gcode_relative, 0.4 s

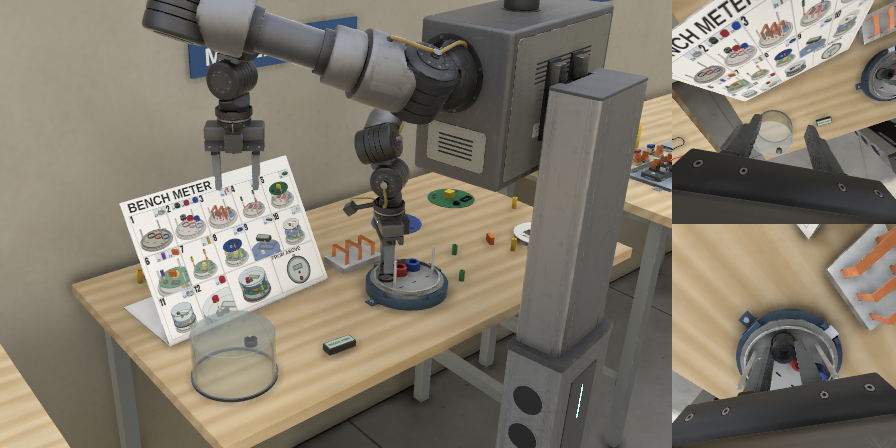R 298 30 67, -1 0 -100, 77 -64 0, 30. L 431 340 318, 0 1 -100, -71 -71 0, 60. Base. Camera -636 1223 893, 61 -67 -43, -73 -68 1

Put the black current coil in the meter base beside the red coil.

T1 G91 G1 X-1.1 Y-0.6 Z-7.4 A0.0 B0.0 C0.0 S0.3
